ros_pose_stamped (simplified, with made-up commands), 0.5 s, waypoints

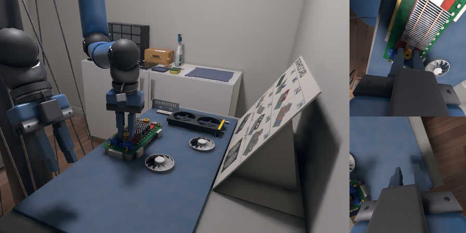R 401 -285 969, 46 -10 -89, -21 -98 0, 28. L 390 -40 917, 0 0 -100, 96 27 0, 20. Base. Camera 738 -577 1253, -32 86 -41, 93 37 6
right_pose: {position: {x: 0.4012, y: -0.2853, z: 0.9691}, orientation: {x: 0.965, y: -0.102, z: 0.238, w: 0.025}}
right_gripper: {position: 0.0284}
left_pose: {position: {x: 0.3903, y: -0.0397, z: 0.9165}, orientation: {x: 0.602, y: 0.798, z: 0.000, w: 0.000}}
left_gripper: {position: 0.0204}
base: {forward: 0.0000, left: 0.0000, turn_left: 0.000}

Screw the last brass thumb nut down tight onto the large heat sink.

left_pose: {position: {x: 0.3903, y: -0.0395, z: 0.9160}, orientation: {x: 0.793, y: 0.609, z: 0.000, w: 0.001}}
left_gripper: {position: 0.0104}
base: {forward: 0.0002, left: -0.0003, turn_left: 0.000}
